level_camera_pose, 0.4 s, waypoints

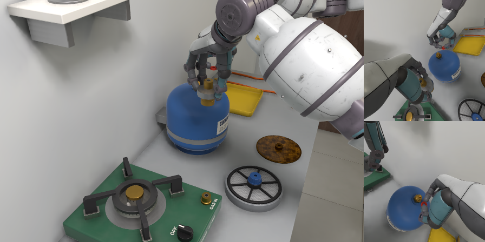R 100 422 939, 1 100 0, -96 1 27, 5, tips 25 39 134, 27 73 136, 9 56 79. L 69 381 730, 1 100 1, 59 0 -81, 47, tips 22 -24 153, 34 -91 155, 9 -91 154. Base. Camera 700, 0 55 83, 100 -1 0
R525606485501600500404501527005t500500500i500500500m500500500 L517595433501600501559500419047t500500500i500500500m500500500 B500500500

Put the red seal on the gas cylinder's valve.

R516605489500600500404500528000t500510495i502491496 L509595433499600501562501421032t502471493i498516497m500515496
